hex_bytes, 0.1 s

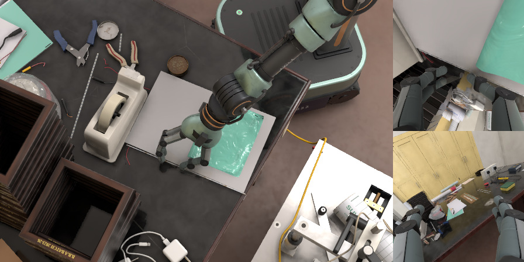R -244 1170 1164, -77 7 -64, -56 41 72, 126, tips 0 -75 146, 12 74 147, -12 74 147. L -52 1423 434, -53 76 -37, 84 42 -35, 37, tips 0 24 143, 12 -29 146, -12 -30 145. Camera 1453, 0 94 33, 100 0 0

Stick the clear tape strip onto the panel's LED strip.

8008008008008008000008008008008008008008008008008007FF80080080080081E8008127FE800800800800800800
